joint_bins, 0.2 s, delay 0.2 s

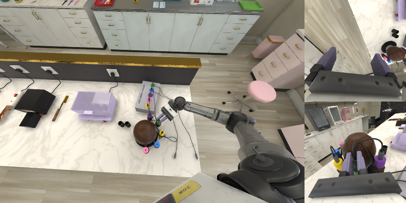R joints 15 47 -45 100 -43 65 -102, 355 -148 198, -22 98 -5, 98 22 1, 13. L joints 32 113 -27 128 109 -84 51, 300 470 480, 0 0 -100, 42 -91 0, 94. Torso joints 573. Base. Head -26 64. Camera 216 -27 821, 40 -19 -90, -44 -90 0

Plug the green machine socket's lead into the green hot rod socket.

127 127 128 125 128 129 126 1 128 128 128 128 128 128 128 255 128 128 128 128 128 128
